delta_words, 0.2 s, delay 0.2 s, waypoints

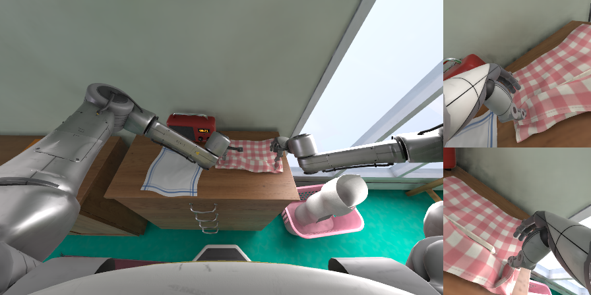R 272 618 458, -5 100 0, 3 0 100, 48, tips 13 18 134, 25 83 135, 7 83 135, -11 83 131. L 15 617 465, 5 100 0, -4 0 -100, 48, tips 13 -19 134, 25 -83 135, 6 -83 135, -12 -84 131. Base. Head 0 50. Camera 1527, 0 78 63, 100 0 0

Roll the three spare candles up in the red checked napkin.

R up 7 away 27 ccw 1 open 1t500500500i500500500m500500500r500500500 L left 2 up 7 away 28 ccw 1 close 1t500500500i500499500m500499499r500500500 B500500500
